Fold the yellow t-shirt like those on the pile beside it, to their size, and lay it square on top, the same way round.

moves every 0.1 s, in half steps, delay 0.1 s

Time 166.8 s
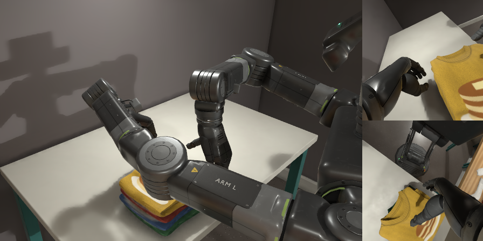C529 R517620420464587535562550439096t515488623i521606624m504606626r488607621l472604602e555575480 L476630450517597483443496418020t515470624i521435625m504436625r488435622l472433610e494591377

hold
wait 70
R502502499 L503502496
R502508499503500501500 L502506495
R502514499504500503500 L503510492
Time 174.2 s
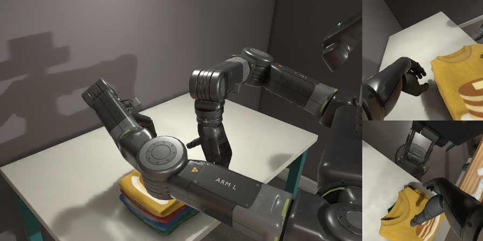C529 R517620420464586535562550439096t515488623i521606624m504606626r488607621l472604602e555575480 L476630450517597483443496418020t515470624i521435625m504436625r488435622l472433610e494592377

R501516497504500503500 L502512490
R501518497504500503500 L504512489
R502518499504500505500 L504512489
R500516500504500505500 L504514489
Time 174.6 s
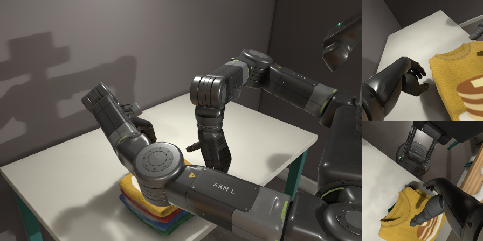C529 R517623420463585537561553440096t515488623i521606624m504606626r488607621l472604602e555576480 L476633448517597483443496418020t515470624i521435625m504436625r488435622l472433610e492594374

R498514501504500505500e500500500 L504514489
R498512501e499500498 L506510488
R499508503502500504500 L506506488
R497504504503500505500 L507502492
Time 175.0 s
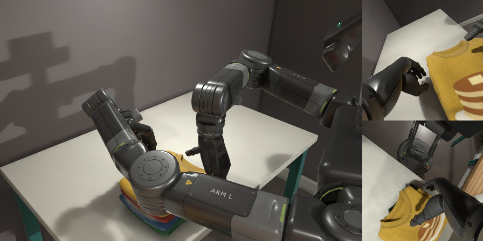C529 R516627421460583540559556442096t515488623i521606624m504606626r488607621l472604602e555576480 L476636446517597483443496418020t515470624i521435625m504436625r488435622l472433610e491596371

R496500506 L508500494
R495498507504500503500 L509498491
R493496508 L509498491
R491494509504500503500 L508498494
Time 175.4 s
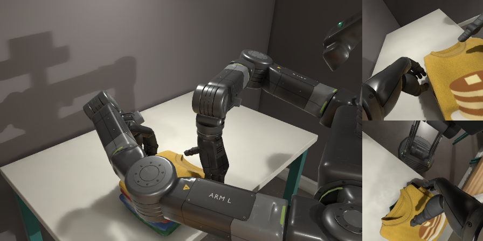C529 R515628422458581541558559443096t515488623i521606624m504606626r488607621l472604602e555576480 L478637445517597483443496418020t515470624i521435625m504436625r488435622l472433610e489598367

R492494511 L508498494
R492496511 L510498493
R491496509501500502500 L507496492e496496491
R493496508 L506496495
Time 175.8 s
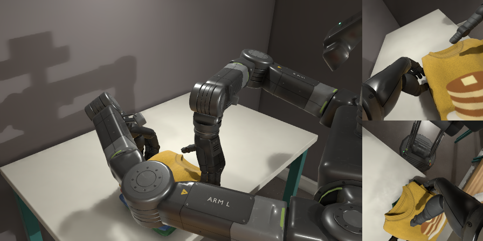C529 R513627424457580542557560444096t515488623i521606624m504606626r488607621l472604602e555576480 L479637444517597483443496418020t515470624i521435625m504436625r488435622l472433610e488598366

R493494508 L506496495
R493496508501500502500 L506498495i500501501
R493496508m500495501 L506498495
R494496510m500493501 L508498494
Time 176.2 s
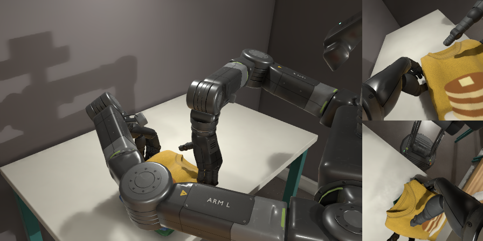C529 R511626425457580542557560444096t515488623i521606624m504612624r488607621l472604602e555576480 L480636443517597483443496418020t515470624i520435625m504436625r488435622l472433610e488597364

R494496510504500503500m500491501 L508498494
R496498506m500497500 L506498495i501500500
R497496504m500501500 L505498496
R496496502 L505496496
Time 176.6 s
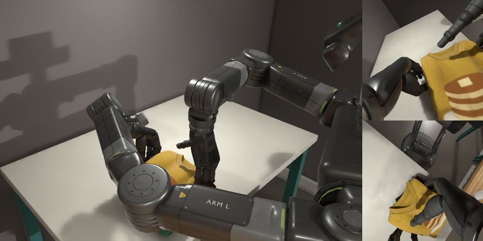C529 R510626427456579543556561445096t515488623i521606624m504605625r488607621l472604602e556576481 L480636442517597483443496418019t515470624i521436626m504436625r488435622l472433610e487598363

hold
R500498500
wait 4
Li500500499
hold
R504498498 L503498501
R506498495 L499498503
